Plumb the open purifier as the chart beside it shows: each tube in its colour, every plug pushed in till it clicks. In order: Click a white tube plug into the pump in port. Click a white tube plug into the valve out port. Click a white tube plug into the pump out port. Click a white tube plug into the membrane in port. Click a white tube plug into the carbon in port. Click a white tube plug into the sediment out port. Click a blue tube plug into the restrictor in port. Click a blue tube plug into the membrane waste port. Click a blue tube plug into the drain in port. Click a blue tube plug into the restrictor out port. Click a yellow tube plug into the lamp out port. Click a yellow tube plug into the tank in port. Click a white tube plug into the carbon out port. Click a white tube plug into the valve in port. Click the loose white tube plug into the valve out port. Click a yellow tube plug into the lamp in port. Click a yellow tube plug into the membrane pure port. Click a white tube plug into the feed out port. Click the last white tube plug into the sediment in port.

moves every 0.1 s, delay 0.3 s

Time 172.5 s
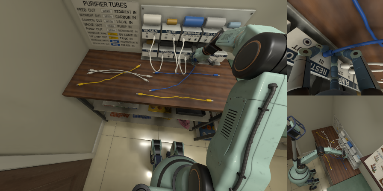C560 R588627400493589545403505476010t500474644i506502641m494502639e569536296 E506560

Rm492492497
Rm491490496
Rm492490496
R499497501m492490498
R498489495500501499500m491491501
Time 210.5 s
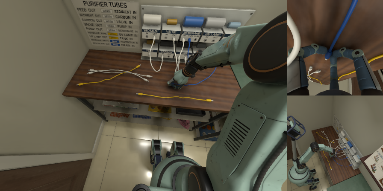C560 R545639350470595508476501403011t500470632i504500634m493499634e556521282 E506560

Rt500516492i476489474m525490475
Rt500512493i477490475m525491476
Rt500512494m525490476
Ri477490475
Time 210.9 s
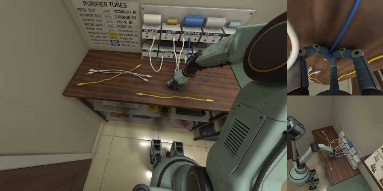C560 R545639350470595508476500403008t500474632i503499633m494499633e556521282 E506560

hold
R499505500
R498496489501501501500
R501485477502503502500
R514480474507510503500t500510495i478491478m523491479
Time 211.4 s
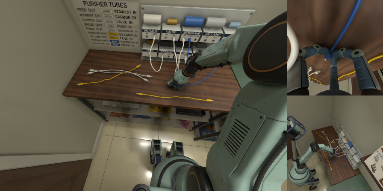C560 R545639350470595507476500403008t500475631i503499633m494499633e556521282 E506560

R528482478511517504500t500506497i481493483m519493484
R538487485513523503500
R544490491515527500500t500508496i479492480m521492481
R543494496515528495500t500510495i478492478m523491479
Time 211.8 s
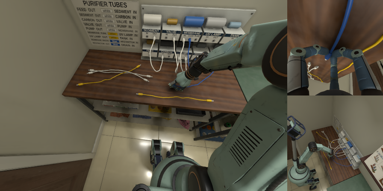C560 R547634343469594514469504405008t500475631i504498633m494499633e556514273 E506560

R540497499512527491500t500512494i476491475m524490476
R535499501508524490500
R530499503504520490500
R527500505501519490500
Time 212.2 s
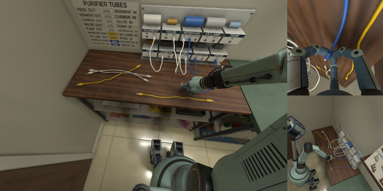C560 R565629340479587544437523425008t500474631i504498633m495499633e557508260 E506560

R527500508498520490500
R527500512496520491500
R522499516495517495500
R517499517494515498500
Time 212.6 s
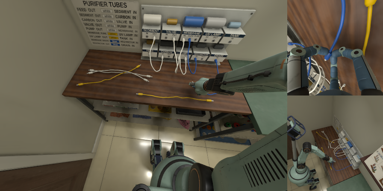C560 R580629341507585553422538451008t500474631i504497633m495499633e556507258 E506560

R515498524494514501500t500510495i478492478m522491479
R515498534494515503500t500506497i481494483m519493484
R514499541494515507500
R513499544496514511500
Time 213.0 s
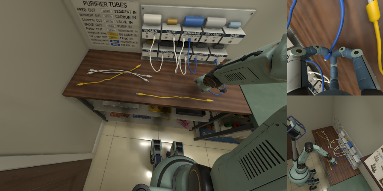C560 R590629346527587542415542469008t500475631i504497633m495499633e557510264 E506560

R512498544498512515500t500508496i479493480m521492481
R512497543500510517500t500510495i477492478m522491479
R512497542502507518500t500512494i476491475m524490476
R511498541504504518500
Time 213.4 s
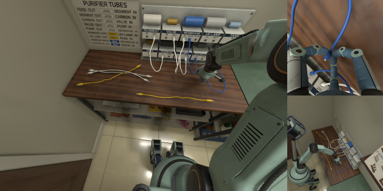C560 R596629362526592528406531486008t500474631i504497633m495499633e561518278 E506560

R509499536505502513500
R507500530504501507500
R504500521503500503500
Rt500508496i479494481m520492482
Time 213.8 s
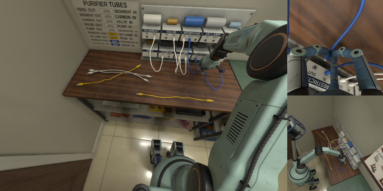C560 R600628380504596526400505497008t500475631i504497633m495499633e570531290 E506560

Rt500506497i481494483m519493484
hold
hold
R501499502
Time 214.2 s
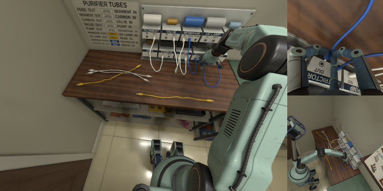C560 R602628389498595530400498497008t500475631i504497633m495499633e573538295 E506560

R502497503
R502497503500500499500
R502496504
R501496504
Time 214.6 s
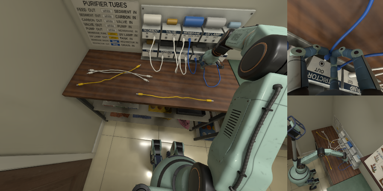C560 R602628390498595530400499497008t500474631i504497633m495499633e573537295 E506560

R501497504
R500499505
R499502505500500499500
R499503505
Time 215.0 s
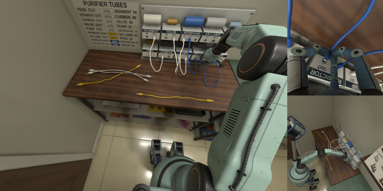C560 R603626391499595530400499497008t500474631i504497633m495499633e574538296 E506560

R500501505
R501500505
R501500505
Rt500508496i479493480m520492481
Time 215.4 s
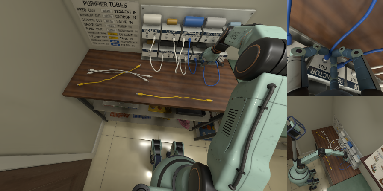C560 R602627393499595530400500497008t500474631i504497633m495499633e574540297 E506560

R500500504t500510495i477492478m522491479
Rt500512494i475492475m523490476
hold
R500500501
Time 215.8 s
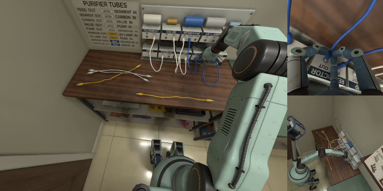C560 R603627395499595530400500498008t500474631i505497633m496499633e574542298 E506560

hold
R500500501500500500500
hold
hold
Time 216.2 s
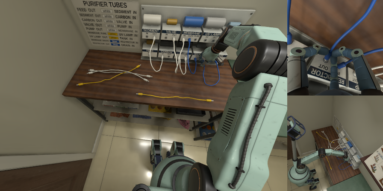C560 R602627395500595530400500498008t500474631i505497633m496499633e574541298 E506560

hold
R499500502501499500500
R497499503502497500500
R495498503503496500500
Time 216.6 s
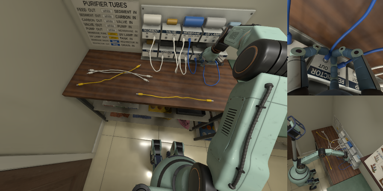C560 R602627395500595530400500498008t500474631i505497633m496499633e574541298 E506560

R494498504503496500500
R494498504502497500500
R495498505503496499500
R496499505505495499500t500513493
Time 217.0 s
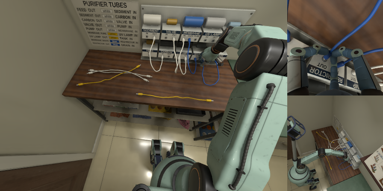C560 R601626395498594533400500495009t500474632i505497633m495499633e573540297 E506560

R498499505506494499500
R498499507507493499500
R498499509505494499500
R498498511503496499500
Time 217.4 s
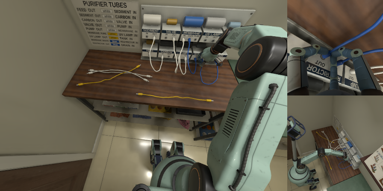C560 R600626396497593537401501489009t500473632i504496633m495498632e573539297 E506560

R498498512
R497498513
R497499511
Rt500514492
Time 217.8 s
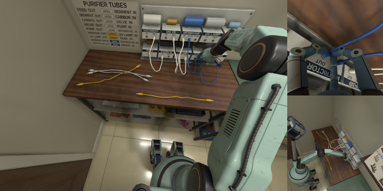C560 R600626398496591542401503485010t500473633i505496632m495498632e573538296 E506560

R497499509
R496499506
R496499504
Rm523492477
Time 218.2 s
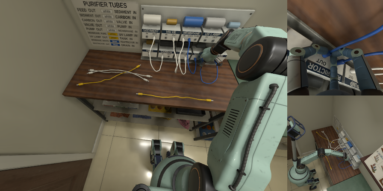C560 R600626398496591542401502485010t500473633i505496632m496498632e573539297 E506560

hold
hold
Rt500503506i491502501m508500501
Rt500505508
Rt500507508i491502501m508501501
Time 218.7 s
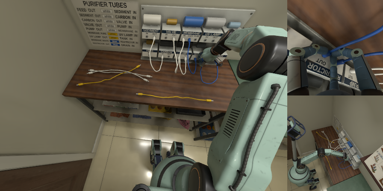C560 R600626398496591542401503484010t500472633i505496632m496497632e573538296 E506560

Rt500511503i493502502m506501502
Rt500513497i494501502m505501502
Rt500513494i496501502m504501502
Ri498502502m502501503
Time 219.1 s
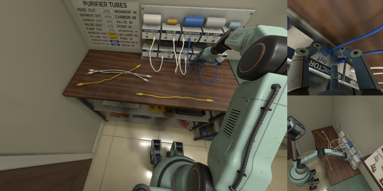C560 R600625398496590543401503484011t500471642i506499639m495500638e573538296 E506560

hold
Ri497500500
R494503502t500510496
hold
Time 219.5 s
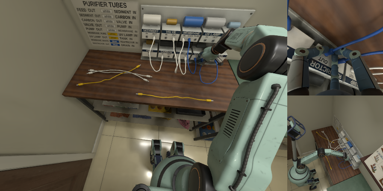C560 R601625398496590543401504484010t500475641i507502645m494502644e573538296 E506560

hold
R493493495
R492482487
R493474478500501500500
R494473472500503500500
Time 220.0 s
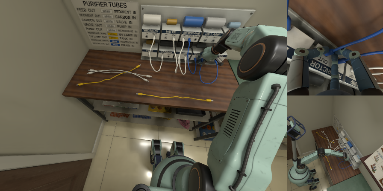C560 R601625398496590543401504484010t500475640i507502645m494502645e573538296 E506560

R496475466499508501500
R495480461498514502500
R494489460498520502500
R494499463498525502500
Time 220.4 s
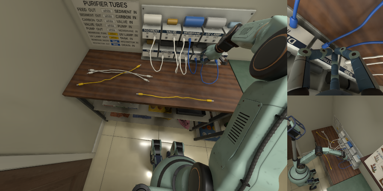C560 R599616390497590543401504486004t500484637i507502645m494502645e570528287 E506560

R494504467498527502500
R495506471498527501500
R496507472498525501500
R496507473498524502500
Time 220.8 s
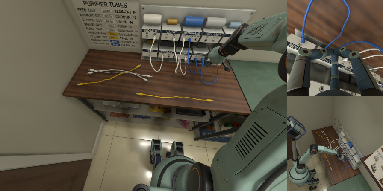C560 R597611373506591541401501514004t500485637i507502645m494502645e564516274 E506560

R496506472498525502500
R496507471498526502500
R496507469498528502500
R496508467498530502500
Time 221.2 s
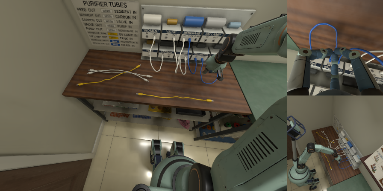C560 R595613360519592535413499550004t500485637i507502645m494502645e560512267 E506560

R497508466498530502500
R497509464498531502500
R497510464498532502500
R499512466498531502500
